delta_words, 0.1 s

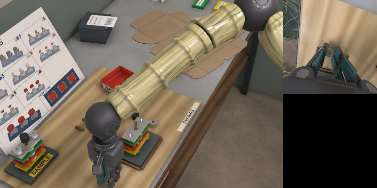R -99 926 667, 0 100 0, -88 0 48, 21. Camera 1774, -1 68 74, 100 1 0

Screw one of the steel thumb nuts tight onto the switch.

R right 5 up 41 away 7 close 10
